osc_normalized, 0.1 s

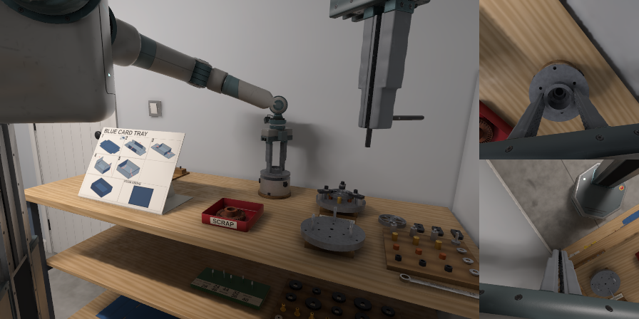R 426 -358 371, 0 0 -100, -6 100 0, 4. L 704 377 109, 0 0 -100, 98 20 0, 58. Base. Camera 167 -599 390, 35 91 -21, 93 -36 1

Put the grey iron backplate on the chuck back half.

[0.000, 0.000, 0.000, 0.000, 0.000, 0.000, 1.00, 0.003, 0.002, -0.023, 0.000, 0.000, 0.000, 0.26, 0.000, 0.000, 0.000]
